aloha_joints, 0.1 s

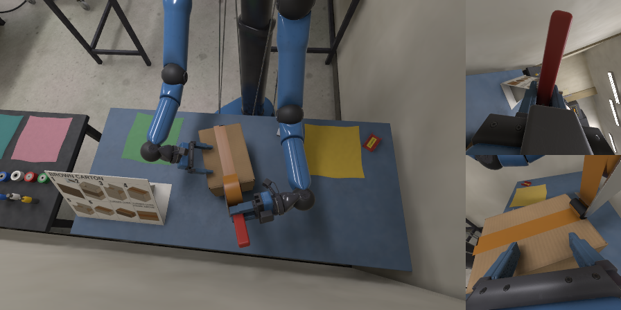R joints -17 45 49 58 -103 86, 562 123 212, -42 74 -53, 87 49 0, 94. L joints 30 36 65 88 -80 -21, 712 323 330, 64 -77 0, -41 -34 85, 26. Torso joints 711. Base. Camera 755 391 1067, -28 -21 -94, -47 88 -6
[0.517, 0.636, 1.127, 1.535, -1.393, -0.367, 0.28, -0.294, 0.788, 0.849, 1.012, -1.795, 1.509, 1.00, 0.711, 0.000, 0.000, 0.000]

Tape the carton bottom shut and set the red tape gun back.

[0.519, 0.659, 1.076, 1.540, -1.394, -0.397, 0.00, -0.298, 0.790, 0.829, 0.996, -1.784, 1.502, 1.00, 0.710, 0.000, 0.000, 0.000]
